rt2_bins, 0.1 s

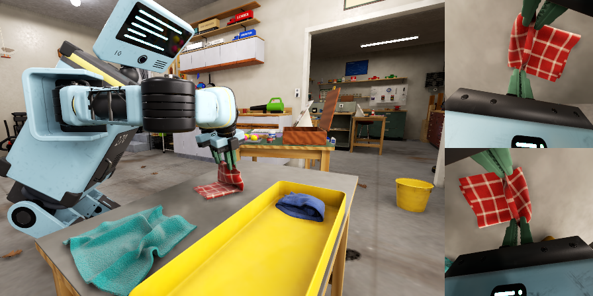R 512 -137 103, 16 21 -97, 90 37 23, 8. L 474 -49 103, 27 -2 -96, -89 -39 -24, 2. Base. Camera 395 -864 302, 11 98 -18, 99 -12 -2

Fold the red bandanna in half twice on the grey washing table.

0 139 134 127 125 133 129 246 139 133 128 126 133 129 249 128 128 128
